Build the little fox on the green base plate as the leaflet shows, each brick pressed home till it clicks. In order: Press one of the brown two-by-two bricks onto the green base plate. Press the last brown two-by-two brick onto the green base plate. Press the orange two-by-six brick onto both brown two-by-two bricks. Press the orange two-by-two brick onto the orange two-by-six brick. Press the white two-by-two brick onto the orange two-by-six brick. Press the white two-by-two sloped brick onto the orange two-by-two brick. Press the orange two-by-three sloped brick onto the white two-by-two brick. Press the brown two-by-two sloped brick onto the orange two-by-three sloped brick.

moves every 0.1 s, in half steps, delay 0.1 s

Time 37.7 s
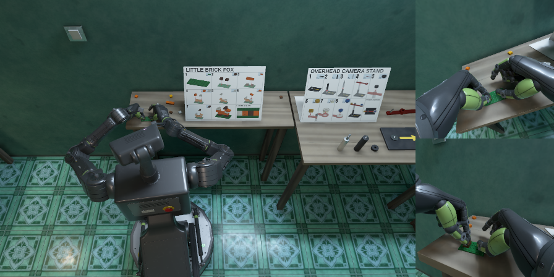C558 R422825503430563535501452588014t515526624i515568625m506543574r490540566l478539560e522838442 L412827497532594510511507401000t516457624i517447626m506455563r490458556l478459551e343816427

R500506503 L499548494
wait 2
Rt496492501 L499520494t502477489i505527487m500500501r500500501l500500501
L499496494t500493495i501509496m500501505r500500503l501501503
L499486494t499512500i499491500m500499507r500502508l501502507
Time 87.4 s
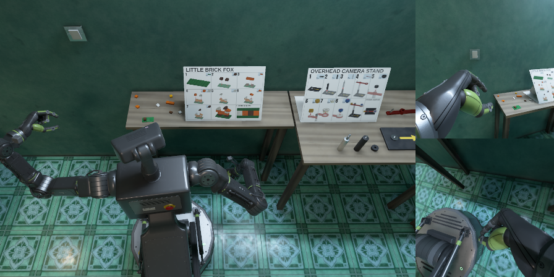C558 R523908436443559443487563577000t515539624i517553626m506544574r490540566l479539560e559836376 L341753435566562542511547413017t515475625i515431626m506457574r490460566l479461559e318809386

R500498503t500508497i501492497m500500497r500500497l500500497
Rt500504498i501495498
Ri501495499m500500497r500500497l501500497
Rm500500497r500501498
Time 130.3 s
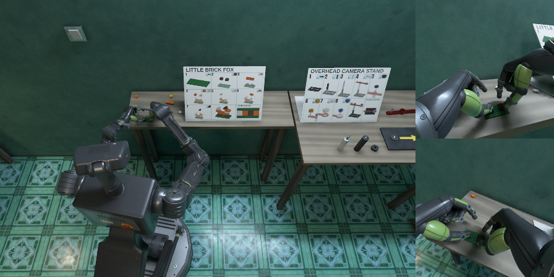C558 R424823497462593503497495600010t515529624i515565625m506543574r490540566l478539559e490818424 L412824500565563542512547412017t515476625i515431626m506457574r490460566l479461559e353855409

R500500500
R500500500498500499500t500505500
Rt500504500i500497500 Lt497504500
Rt500504500i500497500
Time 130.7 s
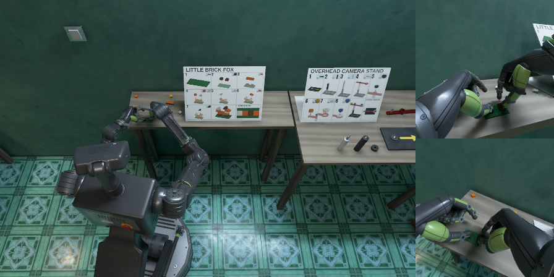C558 R424824498463593502497497600004t515534624i515562625m506543574r490540566l478539559e490818424 L412824500565563542511547412017t515476624i515431626m506457574r490460566l479461559e353855409

Rt500504500i500497500
Rt500504500i500496500
Rt500504500 Lt497503501
Rt500504500i500496500
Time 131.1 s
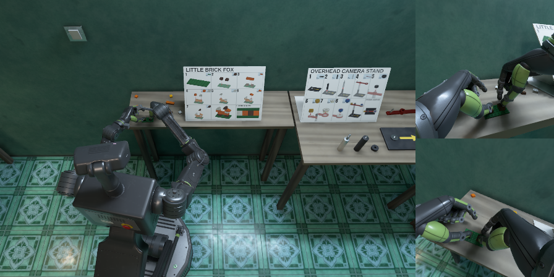C558 R424824498463593502497497600000t515540624i516557625m506543574r490540566l478539559e490817424 L412824500565563542511547412017t515476624i515431626m506457574r490460566l479461559e353855409

R501500498t500504500i500496500
R503504497i500496500 Lt497503500
R503510497i501495500
R503516497t500503499i501496499 Lt497502500
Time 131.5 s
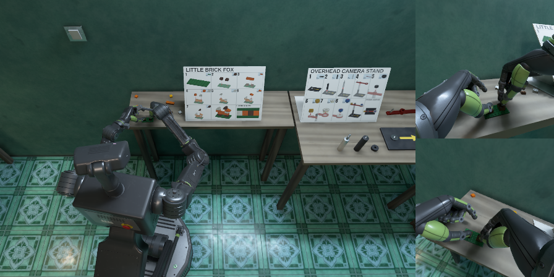C558 R424824497463593502497496600000t515542625i516555626m506543574r490540566l478539559e490818424 L412824500565563542511547412017t515475625i515431626m506457574r490460566l479461559e353855409

R501520496t501513495i502487495m500500498r500500498l501500499
R501522496t502522490i504477489m500500497r500500497l501500497
Rt502527487i505471485m500500497r500500497
Ri506472486m500500497r500500497l501500497 L502504501t498503500
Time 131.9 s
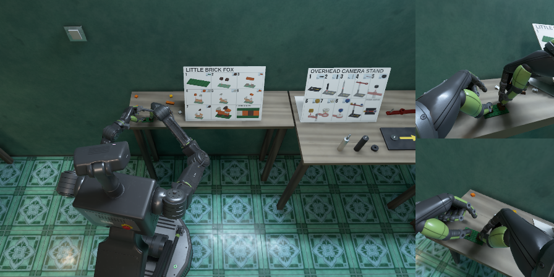C558 R424825497462593503497496600000t517545624i516554626m506543572r490540564l479539557e491819424 L412824500565563542511547412016t514475624i515431626m506457574r490460566l479461559e353855409

Rt502524487m500500497r500500497l501500498
Rt501515491i504479490m500500497r500500497l501501498
R498518499t500512494i503483493m500500497r500500497l500500498 Lt498503500
R500524497t499507497i502488495m500500497l500501498
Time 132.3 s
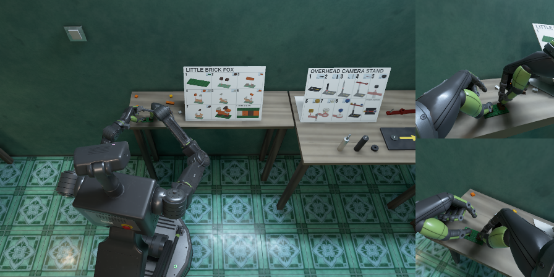C558 R424825497463593503497496600000t516546622i516555626m506543569r490540560l480540554e491819423 L412825500565563542511547412016t515474624i515431626m506457574r490460566l479461559e353855409

R501528496t499504499i501492497m500501498r500501499l499501499
R501534496m500500501r500501501l500501501 L499504502t499503501
R500538497i502490497m500500502r500501502l500500502
R498542499m500500503l500499502
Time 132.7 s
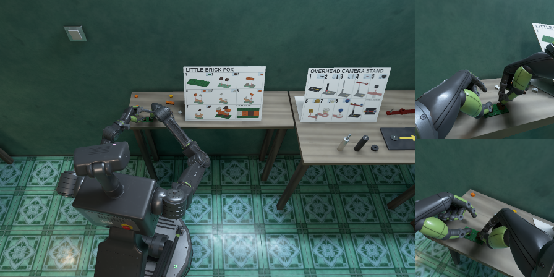C558 R425825497462592504497494600000t517548622i516557626m506544567r490541560l479540554e491820423 L412825500565563542511547413015t515474624i515431626m506457574r490460566l479461559e353855408

R497546497r500500502l500499502
R497548495t498503500 L500504503t498505501
R498548496 L502506504
R500550497
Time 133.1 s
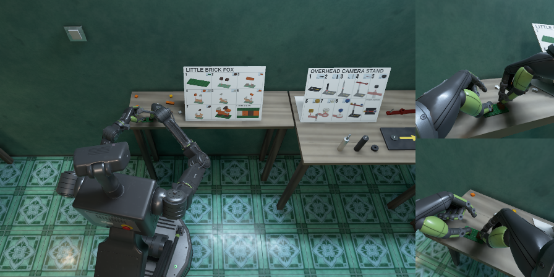C558 R425826496462592505497493600000t518549622i516558627m506544570r490541562l478539556e492820422 L412825499565563543511547413014t515473624i515431626m506457574r490460566l479461559e353855408

Ri501487496
Lt498507501
Lt498507500
hold
Lt498508501
R497550500490500497500 Lt498508501
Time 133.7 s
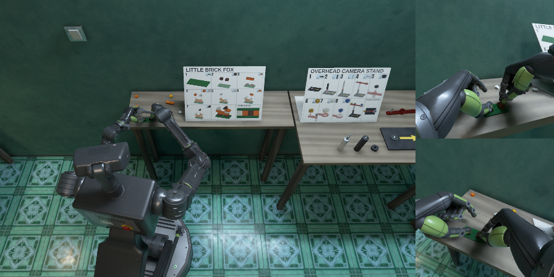C558 R425826496461592505497493600000t518550622i515559627m506544570r490541562l478539556e492820422 L412825499565563543511547413014t515473624i515431626m506457574r490460566l479461559e353855408

R497552500485500496500
R499552502483500496500
R499552502481500497500
R497552503480500496500 Lt498508501
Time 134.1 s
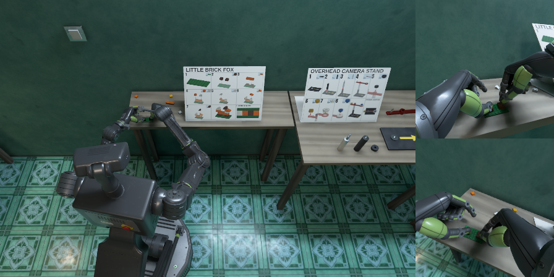C558 R425825496461592501497498600000t519550622i516558627m506544570r490541562l478539556e491819423 L412825500565563543511547413015t515473624i515431626m506457574r490460566l479461559e353855408

R496554502481500495500
R496554499484500494500
R495554496487500497500 Lt498509501
R495552496
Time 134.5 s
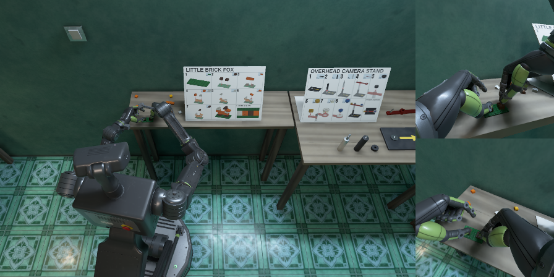C558 R425825497461592494497505600000t519549623i516558627m506544570r490541562l478539556e489817425 L412825500565563543511547413015t515474624i515431626m506457574r490460566l479461559e353855408

hold
R497552497491500495500
hold
hold
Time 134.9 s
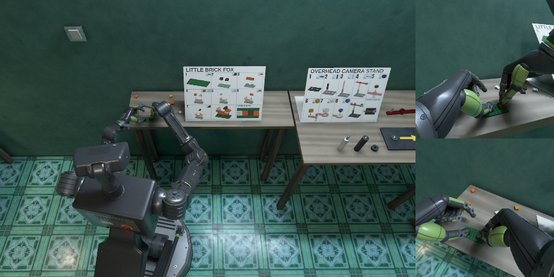C558 R425825497461592493497506600000t519549623i516558627m506544570r490541562l478539556e489816425 L412825500565563543511547413015t515474624i515431626m506457574r490460566l479461559e353855408

hold
Lt498509501
R495554496
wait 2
R499522494 Lt498510502
R502494494
R501482496
R499480494
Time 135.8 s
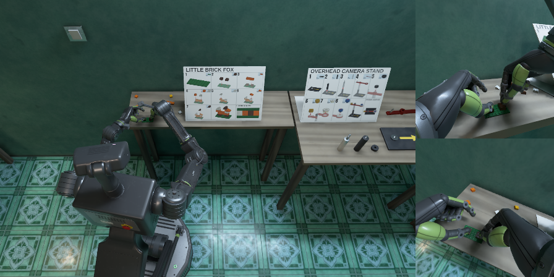C558 R425825497463592490497509600000t518548623i516556626m506544570r490541562l478539556e489815426 L412825500565563543512547413016t517475625i515431626m506457574r490460566l479461559e353855408

Rt499505498i502489496 Lt495508500
R501494498t499506498i502488496 L503504500
Rt499508497i503486495m500500499r500500499l501500499 Lt495508500
Rt499509496i503485495l501501499 L501502498
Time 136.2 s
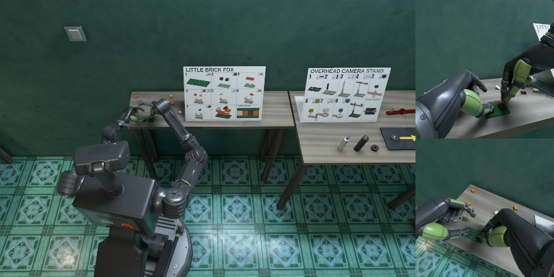C558 R425823496463592490497510599000t518546624i516556626m506544570r490541562l478539556e488814426 L412825500565563542511547412017t517476625i515431626m506457574r490460566l479461559e353855409

Rt499510496i503484494 Lt495507500
Rm500500499r499500499 Lt494507500
R501494498t498502498i501491496m500500501r499500500l500500501 Lt494506500
R501492498500500503500t497488500i499504499m500499504r500500502l500499502
R504492498506500515500t497479500i497513499m500500505r500501503l501498503 L501504498
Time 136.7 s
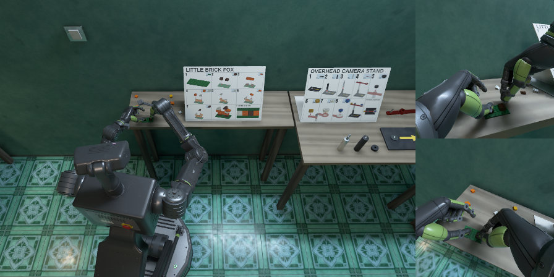C558 R425822496463592490497510599000t518545623i518556626m506544569r490541561l479540556e488814427 L412825500565563542511547412017t516476624i515431626m506457574r490460566l479461559e353855409

R508498496510502529500t498480501i498514501m500500504r500501503l500499503 Lt494505501
R511500496511502537500i498511501r500500502e537544465 L501502498
R511500496511502537500t500495500e535542464
R511500496511500537500r500499501l500500501 Lt494505500
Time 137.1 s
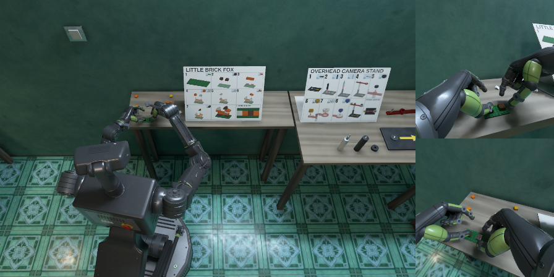C558 R426821496444583496497502600017t515525624i515569626m506544574r490541565l478539559e493820422 L412824500565563542511547412017t515475625i515431626m506457574r490460566l479461559e353855409

R508502496510500535500r500499501
R507502498506500521500
Rt500501501 Lt495504500
R498496499502500501500
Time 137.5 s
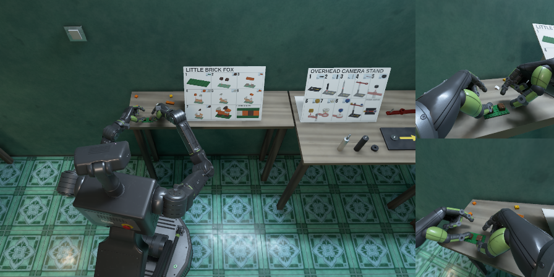C558 R428821496429571500497496600018t515524624i515570626m506544574r490540566l478539560e497828415 L412824500565563542511547412017t515475624i515431626m506457574r490460566l479461559e353855409

hold
hold
hold
R490502502495502493500 Lt495503500
R482506503491502490500
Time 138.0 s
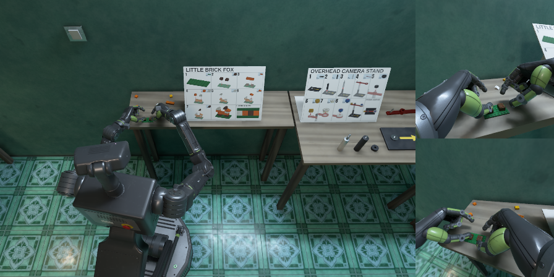C558 R427821496430571501497496600017t516525625i515570626m506544574r490540566l478539560e496828416 L412825500565563542511547412017t515475624i515431626m506457574r490460566l479461559e353855409

R482512500494502492500
R486520498
R491522498
R498518499
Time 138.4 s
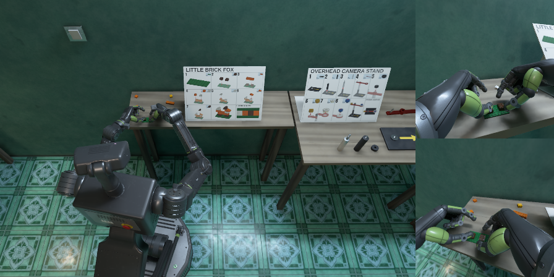C558 R424824496433574499498500600017t516525625i515570626m506544574r490540566l478539560e494827417 L412825500565563542511547412016t515475624i515431626m506457574r490460566l479461559e353855409

R501510498
Lt495503500
hold
hold
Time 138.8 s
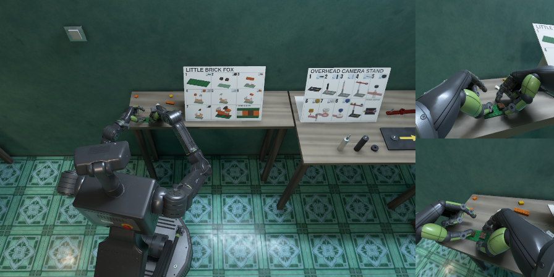C558 R424827496433574499498500600017t516525625i515570626m506544574r490540566l478539560e494829416 L412825500565563542511547412016t515475624i515431626m506457574r490460566l479461559e353855409

Rt499506500i500493500 Lt496503500
hold
Rt500506500i501492500
Rt500506500i501492500
Rt500505500i501493500
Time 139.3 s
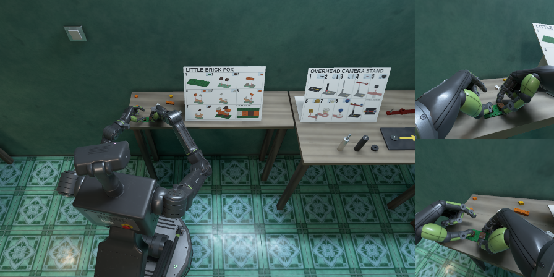C558 R424827496433574499498500600007t515531625i516562627m506544574r490540566l478539560e494829416 L412825500565563542511547412016t515475624i515431626m506457574r490460566l479461559e353855409

Rt500505499i500497499 Lt496502501
Ri501492498
Rt501509497i502487496m500500498r500500498l501501498
Rt501514495i503481493m500500497r500500497
Rt501515495i503481493m500500497l501501497 Lt496503500
Ri503481493m500500497r500500497
Rm500500497r500500497l500500498
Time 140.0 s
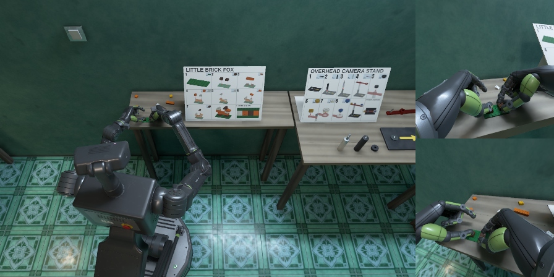C558 R424827496433574499498500600003t515534624i515559626m506544570r490540562l479540556e494829416 L412825500565563542511547412015t515474625i515431626m506457574r490460566l479461559e353855409

Rm500500497l500500498
Rm500500497r500500497l500500498
hold
R498498496m500500497r500501497l500501498
R492500494 Lt496504500
R495502493
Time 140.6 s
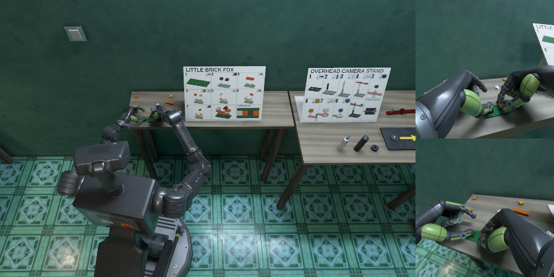C558 R424827496433574499498500600003t515534624i515559626m507544566r490541558l478541553e494829416 L412825500565563542511547412015t515474625i515431626m506457574r490460566l479461559e353855409

R502502494m500501497r500501498l500501498
R503502497
R497502497
Rr499502499
R501502498
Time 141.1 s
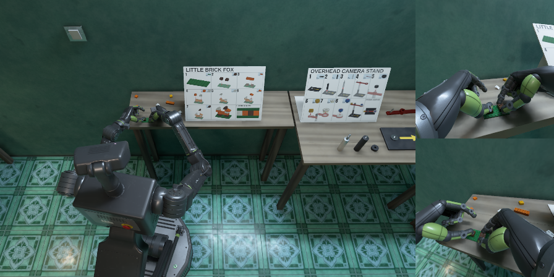C558 R423827496433574499498500600003t516534625i516559626m507545563r490542556l478542551e494829416 L412825500565563542511547412016t515475624i515431626m506457574r490460566l479461559e353855409

L500502500t497504500
R496502499
R497502500
R503502500
hold
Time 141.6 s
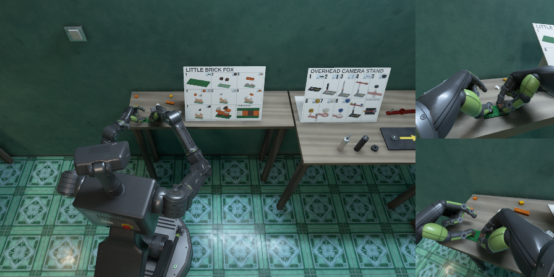C558 R423827496433574499498500600003t516534625i516559626m507545563r490543556l478542551e494829416 L412825500565563542511547412016t515475624i515431626m506457574r490460566l479461559e353855409

R497502500
hold
R502502501
R504502501 Lt497503501
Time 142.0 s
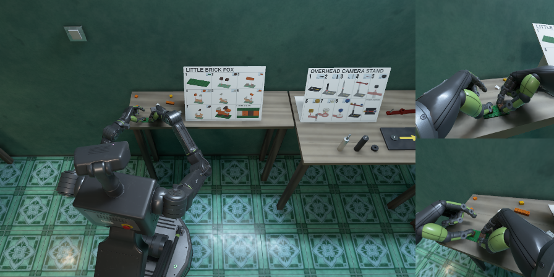C558 R423827496433574499498500600004t516533625i516558626m507545563r490543556l478542551e493829416 L412825500565563542511547412016t515475624i515431626m506457574r490460566l479461559e353855409

hold
hold
Lt497503500
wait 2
R503502497t499508498i501492498
R503500497500500497500t499500500i500499500 L500502500
R500498497501500483500t500497500i500502500e505480512
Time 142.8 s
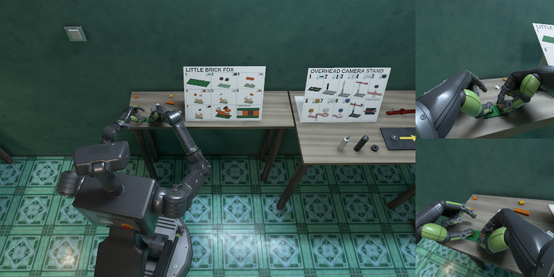C558 R424827496433574499498500600004t516533625i515559627m507545563r490543556l478542551e494829416 L412825500565563542511547412016t515474624i515431626m506457574r490460566l479461559e353855409

R498496499503500468500t500495500i500503499e512456526
R497490497502500463500t500493500i499507499m500500502r500499502l500499501
R497484497504500461500t499497500i499506499m500497504r501496503l500500503 Lt497503501
R493478499505500463500t499500500i499503500m500499505r500499505l500499503
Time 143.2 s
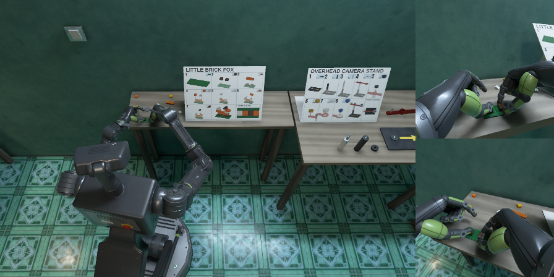C558 R424827496448585500498499600011t516528625i515563626m507545563r490543556l478542551e495822420 L412825500565563542511547412016t515474624i515431626m506457574r490460566l479461559e353856409

R493478499504502464500m500498505r500499504l501498506
R494484498502502478500i500499500m500500507r500500507
Rr500499505l500500503
Rm499501504r500500504l500500502 Lt497504500
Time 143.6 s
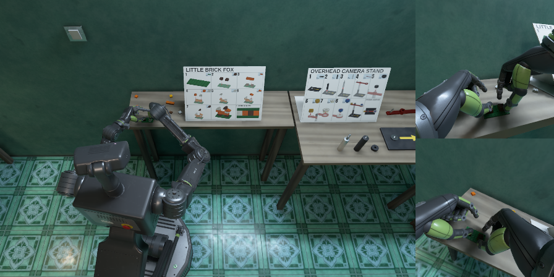C558 R423824496469595502499497600011t515528625i515566626m507543571r490540564l478539558e491814426 L412825500565563542511547412015t515474625i515431626m506457574r490460566l479461559e353856409

Ri500499500
R500498500m500501501
R499496502501498498500
R496496502m500500501
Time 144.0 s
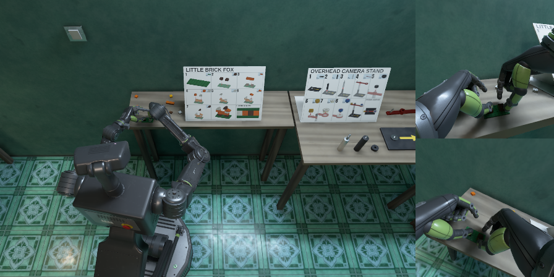C558 R423824496469595502498497600011t515528625i515565626m506544574r490540566l478539559e491814426 L412825500565563542511547412015t515474624i515431626m506457574r490460566l479461559e353856409

Lt497504500
hold
hold
R501496498t500507500i501494500
R503496497500500503500
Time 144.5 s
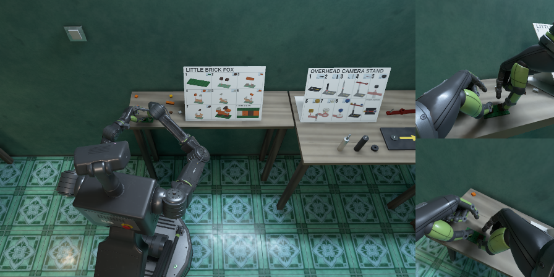C558 R423823496470595503498497600009t515529625i515564626m506543574r490540566l478539559e490813426 L412825500565563542511547412016t515474624i515431626m506457574r490460566l479461559e353856409

Rt500507500i501493500
Rt500506500i500493500 Lt496504501
Rt500506500i500494500
Rt500506499i501493499
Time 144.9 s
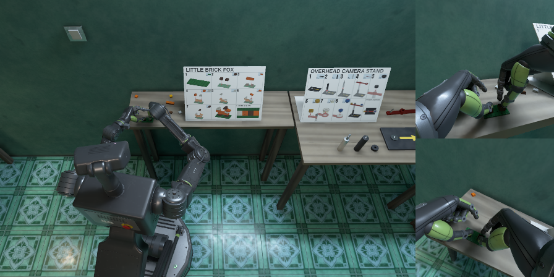C558 R423823496469595503498496600000t515538625i516555626m506543574r490540566l478539559e491814426 L412825500565563542511547412016t515474624i515431626m506457574r490460566l479461559e353856409

R500504497i501494498
R501510496t501513495i502486495m500500498r500500498l501500499
R503512497t501514495i502485495m500500497r500500497l501501497
R503512497t500505499i501495499m500500497r500500497
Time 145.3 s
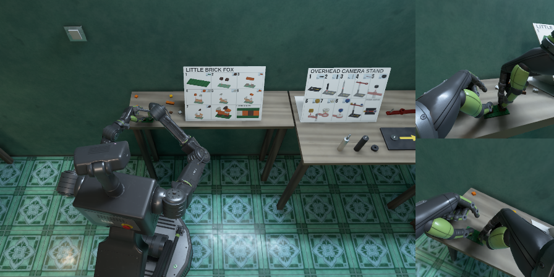C558 R423825496468595503498496600000t515541624i517552625m506543573r490540565l479539559e491815426 L412825500565563542511547412016t515474624i515431626m506457574r490460566l479461559e353856409

R503516497t501508497i502491497m500500497r500500497l500500498
R503522497t502519492i504480491m500500497r500500497l500500498
R502526494t503528487i506471485m500500497l500500498
R503532497m500500497r500500497l500501498 Lt497505500
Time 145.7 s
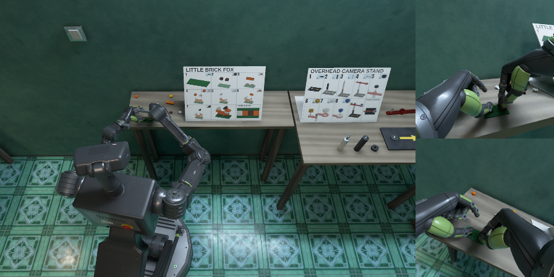C558 R423825495468595504498495600000t516543624i517552626m506543569r490540561l479540555e492815425 L412825500565563542511547413015t515474624i515431626m506457574r490460566l479461559e353856409

R503534497m500500497l500501498 L500504500
Rm500500497r500501497l500501498
R504534498m500500497l500501498 L500504503
Rr500501498l500501498 Lt497506501
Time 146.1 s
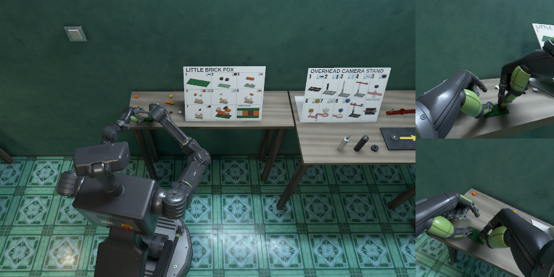C558 R423825495467594505497494600000t516545623i516553626m506544565r490541558l478541553e492816425 L412825500565563542511547413015t515474624i515431626m506457574r490460566l479461559e353856408

Rm500501498r500501498
R504524498t502521490i505473487m500501500r500501500
R504506498t501507496i502489495m500500504r500499502l500499501
R504492498t500490500i499508500m500498508r500499507l501498504
R501484498t499484501i498513500m500499508r500499506l501498505
